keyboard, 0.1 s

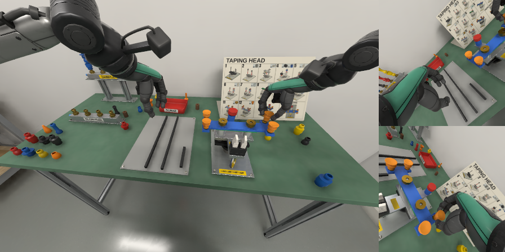R 256 244 339, 0 100 -1, -39 1 92, 18, tips 15 30 124, 23 64 125, 6 63 125, -10 43 56, -22 41 51. L -99 193 307, -1 100 0, -29 0 -96, 35, tips 15 -22 124, 23 -71 126, 6 -72 126, -10 -40 66, -21 -39 60. Base. Head 7 31. Camera 410, -1 65 76, 100 2 0

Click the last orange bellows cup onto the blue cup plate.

R> f3 x15
